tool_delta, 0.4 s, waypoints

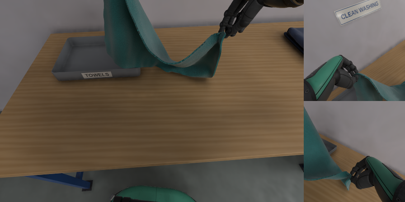R 195 208 372, -29 95 9, -9 -12 99, 0, tips 15 41 123, 21 57 126, 4 53 124, -13 51 122, -28 53 109. L -100 57 425, 33 89 32, -15 38 -91, 1, tips 15 -41 122, 21 -57 125, 4 -56 124, -12 -52 121, -27 -54 109. Base. Head 5 45. Camera 449, -1 81 58, 100 1 0

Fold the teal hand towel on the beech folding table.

R494499444500509487500t501509496i499490497m500499500r500499500l500499500 L482532479492509500499t502493497i500506498m500503499l500500500 B500500500 E500499
